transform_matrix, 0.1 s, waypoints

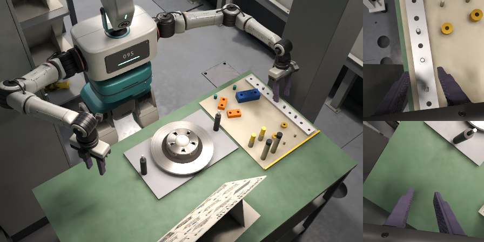R 484 -330 213, 0 0 -100, 87 50 0, 44. L 519 591 73, 28 1 -96, 4 -100 0, 59. Base. Camera 1218 -507 1414, -49 37 -79, 56 83 3
right matrix: -0.498 0.867 0.000 0.484 0.867 0.498 -0.001 -0.330 0.000 -0.001 -1.000 0.213; gripper: 0.044
left matrix: 0.959 0.037 0.280 0.519 0.035 -0.999 0.011 0.591 0.281 -0.001 -0.960 0.073; gripper: 0.059
base: 0.000 0.000 0.000

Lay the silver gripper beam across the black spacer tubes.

right matrix: -0.496 0.869 -0.001 0.484 0.869 0.496 0.001 -0.331 0.002 0.000 -1.000 0.214
left matrix: 0.958 0.024 0.284 0.518 0.023 -1.000 0.006 0.591 0.284 0.001 -0.959 0.051
